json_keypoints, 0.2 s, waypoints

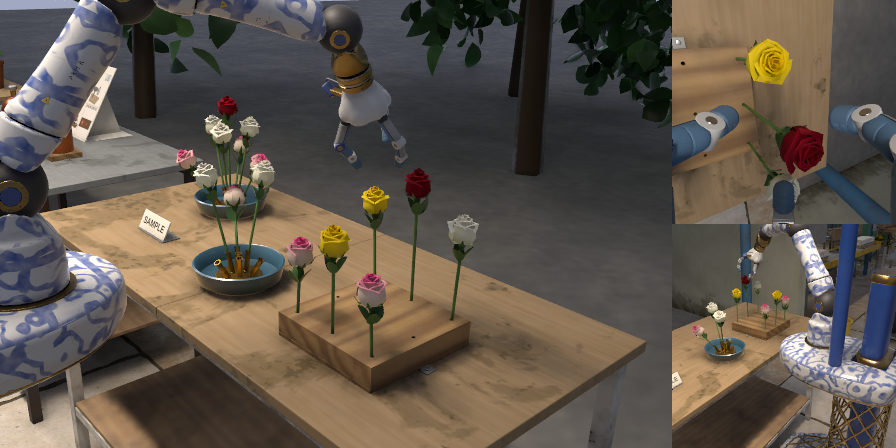R 636 -209 288, 47 6 -88, 75 -54 37, 73, tips 0 -45 147, 39 22 147, -39 22 147. Base. Camera -237 -1074 611, 62 70 -35, 75 -66 2
{"arm": {"points": [579.1, -216.4, 393.7, 600.5, -183.7, 271.0, 670.8, -234.6, 305.2], "thumb": [0.0, -44.8, 146.7], "index": [38.6, 22.1, 146.7], "middle": [-38.9, 22.1, 146.8]}, "base": [0.0, 0.0, 0.000]}

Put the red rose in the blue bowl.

{"arm": {"points": [575.3, -252.7, 393.8, 607.9, -221.6, 273.1, 673.4, -274.9, 313.3], "thumb": [0.0, -44.8, 146.5], "index": [38.8, 22.1, 146.7], "middle": [-38.5, 22.0, 146.9]}, "base": [0.1, 0.1, 0.000]}
